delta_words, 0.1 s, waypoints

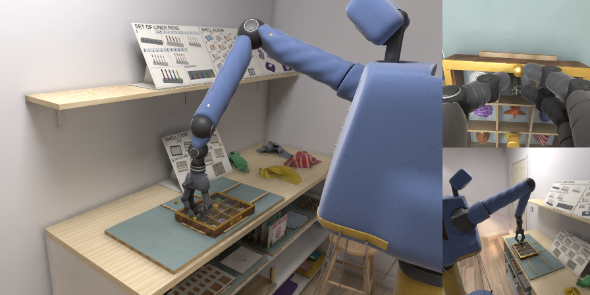R -75 683 1284, -1 100 0, -79 -1 62, 15, tips 0 -20 177, 15 18 178, -15 17 178. Base. Camera 772, 1 30 95, 100 -3 0

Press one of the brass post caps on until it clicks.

R down 6 tipaway 0t500501499i500502500m500500500 B500500500
